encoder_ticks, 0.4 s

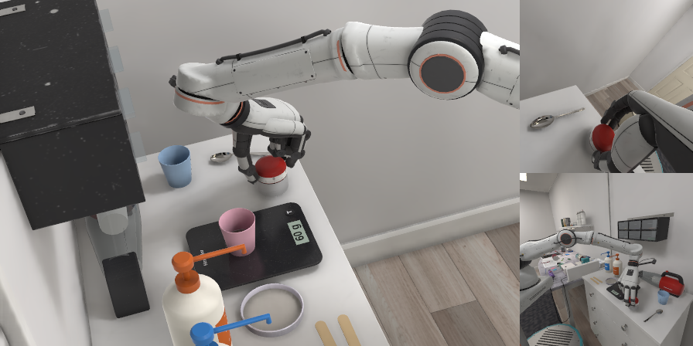R joints 80 65 45 -67 109 95, 51 -713 57, -1 -5 -100, -92 39 -1, 58, tips 21 26 177, 34 106 178, 8 106 177, -15 60 80, -31 59 73. Torso joints 526. Camera 1089 10 1085, -63 -45 -64, -50 86 -11
2955,2793,2558,1291,3285,3133,58,21,26,177,34,106,178,8,106,177,-15,60,80,-31,59,73,526

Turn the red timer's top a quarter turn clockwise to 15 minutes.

2955,2781,2560,1286,3296,3122,85,21,15,177,34,117,178,9,118,177,-14,58,88,-31,56,79,526
